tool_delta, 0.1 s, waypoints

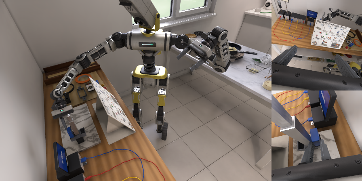R -437 707 539, 31 73 -60, -89 0 -46, 19. L 242 403 702, -77 59 -24, -35 -8 93, 110. Base. Camera 849, -3 64 77, 100 5 0

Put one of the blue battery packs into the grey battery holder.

R494500506500501501481 L500501499 B500500500
